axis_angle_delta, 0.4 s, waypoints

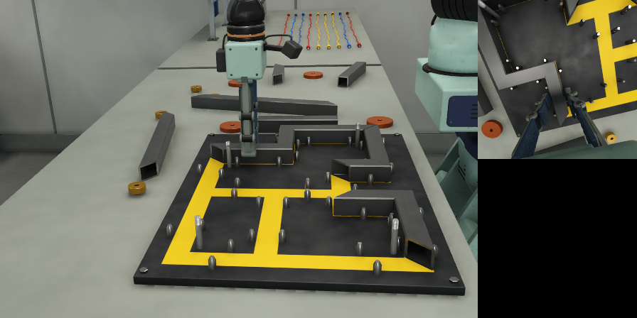R 438 213 902, 0 1 -100, 0 100 1, 37. Base. Camera 328 1170 1251, 13 -92 -37, -99 -12 -5

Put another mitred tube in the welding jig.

position: 0.0 0.0 1.4; rotation: -0.91 -0.05 0.41 0.1; gripper: 3.8
base: 0.0 0.0 0.0
